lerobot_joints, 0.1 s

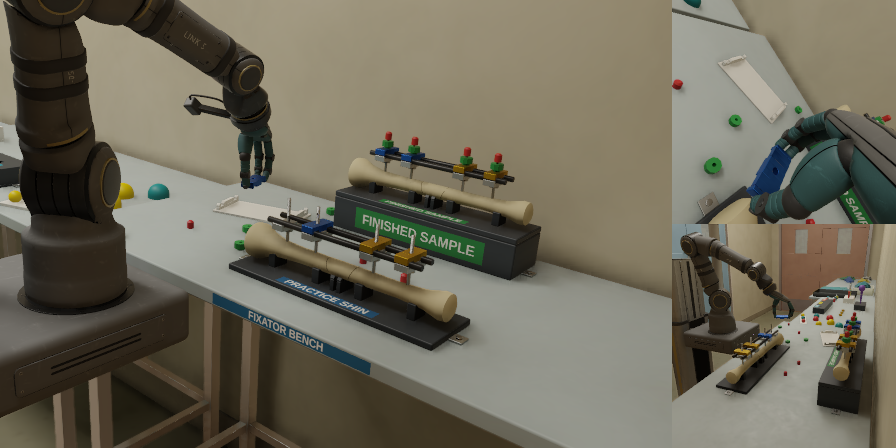R joints -34 -25 -41 137 2 30 -30, 388 -7 144, 0 0 -100, 94 35 0, 48, tips 13 8 105, 20 68 105, 6 68 105. Torso joints 528. Base. Camera -392 -775 423, 76 57 -31, 62 -78 7
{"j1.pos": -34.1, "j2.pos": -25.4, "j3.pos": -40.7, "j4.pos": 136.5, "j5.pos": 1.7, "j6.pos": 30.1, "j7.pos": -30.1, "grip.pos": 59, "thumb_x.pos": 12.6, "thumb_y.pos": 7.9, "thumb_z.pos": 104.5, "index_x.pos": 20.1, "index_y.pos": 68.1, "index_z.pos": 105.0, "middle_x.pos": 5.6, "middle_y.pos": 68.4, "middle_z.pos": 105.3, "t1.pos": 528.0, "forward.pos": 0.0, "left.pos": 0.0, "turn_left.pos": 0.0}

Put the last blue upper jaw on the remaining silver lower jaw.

{"j1.pos": -24.4, "j2.pos": -26.4, "j3.pos": -38.4, "j4.pos": 135.9, "j5.pos": -1.9, "j6.pos": 31.0, "j7.pos": -23.9, "grip.pos": 41, "thumb_x.pos": 13.3, "thumb_y.pos": 18.8, "thumb_z.pos": 104.5, "index_x.pos": 19.7, "index_y.pos": 62.7, "index_z.pos": 104.5, "middle_x.pos": 5.4, "middle_y.pos": 62.8, "middle_z.pos": 104.3, "t1.pos": 528.0, "forward.pos": 0.1, "left.pos": 0.2, "turn_left.pos": 0.0}
